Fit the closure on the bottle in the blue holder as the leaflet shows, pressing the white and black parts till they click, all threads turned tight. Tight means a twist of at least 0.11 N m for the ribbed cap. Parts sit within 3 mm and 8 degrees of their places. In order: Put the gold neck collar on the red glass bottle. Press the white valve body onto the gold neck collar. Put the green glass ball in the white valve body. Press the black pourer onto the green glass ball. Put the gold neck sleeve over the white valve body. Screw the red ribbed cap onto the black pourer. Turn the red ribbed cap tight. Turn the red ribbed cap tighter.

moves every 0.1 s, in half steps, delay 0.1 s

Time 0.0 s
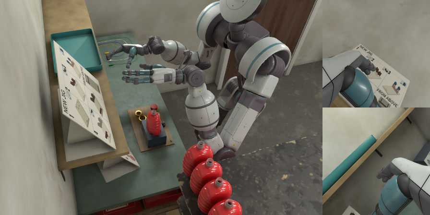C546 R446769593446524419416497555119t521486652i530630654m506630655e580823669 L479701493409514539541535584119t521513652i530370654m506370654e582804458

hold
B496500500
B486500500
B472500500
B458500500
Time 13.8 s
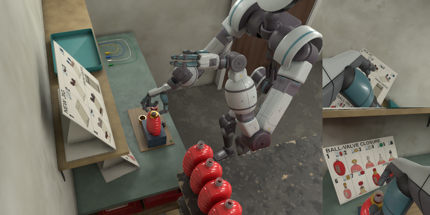C546 R499793516489584447402499519033t523521638i524595639m509554592e561815629 L528701520409514539541535584119t521514652i530370654m506370654e630805485

Rt501488512i498515513
Rt501476515i498526514
Rt498470510i499524508m500500501
Rt498478503i500514502
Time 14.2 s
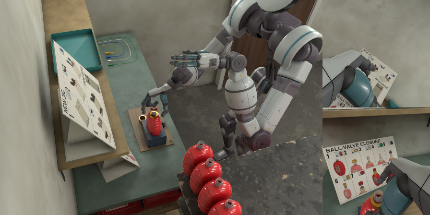C546 R499793516489584447402499519061t524504652i521617654m509554592e561815629 L528701519409514539541535584119t521514652i530370654m506370654e630805485

Rt498488499i500508499
Ri500505499
hold
hold
R500498510t499506501i500498500
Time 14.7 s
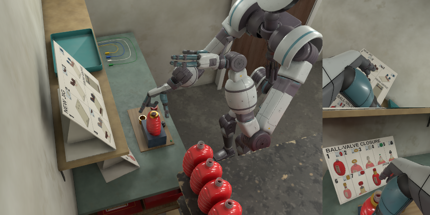C546 R499793516489584447402499519085t522487652i521630653m509554593e561815629 L528701519409514539541535584119t521514652i530370654m506370654e630805485

R502498522502502499500t500510501i500495501
R505516537t500512501i500493502
R508536548502502499500t500512500i500494500
R508548553502502499500t500511500i500494499e523518562
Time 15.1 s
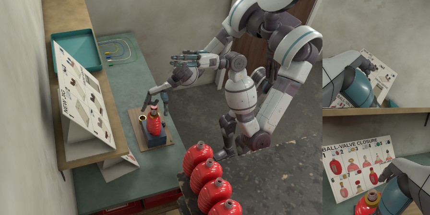C546 R500795522489585448402499520069t522498653i522620656m509554593e562816633 L528701519409514539541535584119t521514652i530370654m506370654e631804485

R507544552503502500500t500511500i500493499
R505546553503502500500t500511500i500492499
R507548552502502499500t500512500i500491500
R507548552502502499500t500511500i500490500
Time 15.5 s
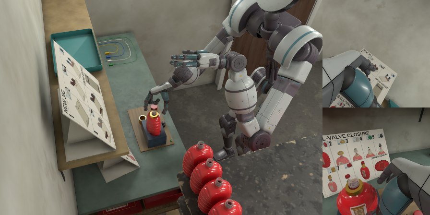C546 R501805533488585450402499522051t522511653i522611655m509554593e568820646 L528701519409514539541535584119t521514652i530370654m506370654e630805485

R508546550502502499500t500510500i500489500e529508559
R508546550502504499500t500508500i500489500e527506561
R508546553t500501500i500489500
R507548552502502499500t500501500i500495500
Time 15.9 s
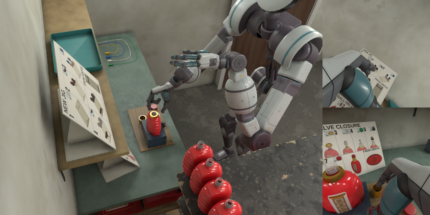C546 R503817546488586451403500524032t522523653i522596655m509554593e576822662 L528701519409514539541535584119t521514652i530370654m506370654e631805485

R505544547503502500500t500497500i500499500
R507542533t500503500i500497500m500500499
R504538520t499500500i500498500m500500499
R501534507t500501500i500499500m500501500
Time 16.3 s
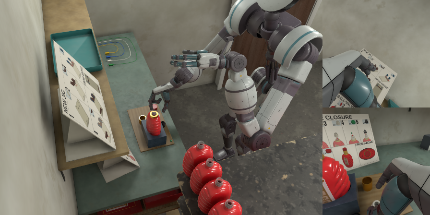C546 R504825553487587452403499525031t522522653i522593655m509554593e581823669 L528701520409514539541535584119t521514652i530370654m506370654e631805485

R498526501t500504500i500496500m500500499e506500508
R500516500t500501500i500499500m500500501e501498504
Rt500502500i500497500
Rt500499500i500501500
